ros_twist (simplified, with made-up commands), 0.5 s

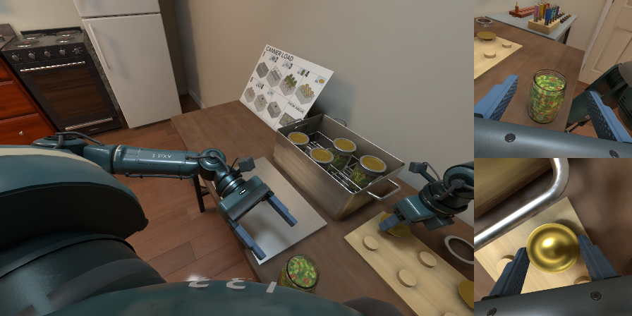R 542 -157 47, 9 10 -99, 70 -72 -1, 63. L 296 82 135, -22 -94 -27, -97 24 -1, 88. Base. Head 33 43. Camera 99 46 521, 61 40 -68, 55 -83 0

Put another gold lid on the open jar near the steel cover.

right_twist: {linear: {x: -0.200, y: 0.113, z: 0.100}, angular: {x: -0.06, y: 0.02, z: 1.25}}
right_gripper: {position: 0.050}
left_twist: {linear: {x: 0.000, y: 0.000, z: 0.000}, angular: {x: 0.00, y: 0.00, z: 0.00}}
left_gripper: {position: 0.088}
cmd_vel: {linear: {x: 0.000, y: 0.000}, angular: {z: 0.000}}
head: {pan: 0.00, tilt: 0.00}
